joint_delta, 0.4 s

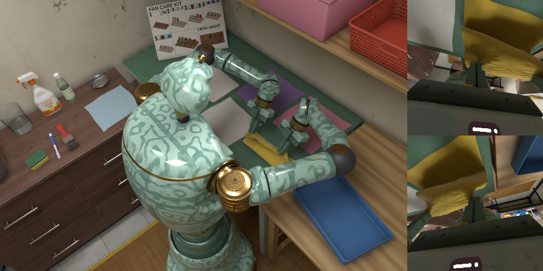R joints 97 27 -106 91 -93 104 -146, 399 -104 130, -54 7 -84, -13 -99 0, 3. L joints 96 19 -106 90 -90 99 -141, 385 54 124, -54 -7 -84, 10 -99 2, 2. Torso joints 303. Base. Camera -164 -615 1237, 27 56 -79, 80 -59 -14

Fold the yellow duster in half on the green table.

R569542532665473490607502 L567535531649474486608499 B500500500
